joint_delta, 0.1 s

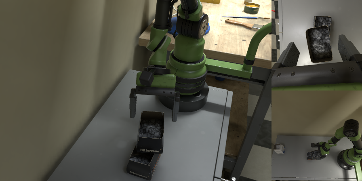R joints 15 28 145 -28 -30 15, 278 -26 143, 51 13 -85, 24 -97 0, 94. Camera 741 105 587, -74 -29 -61, -36 93 0

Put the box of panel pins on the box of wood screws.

R500502499499499500500
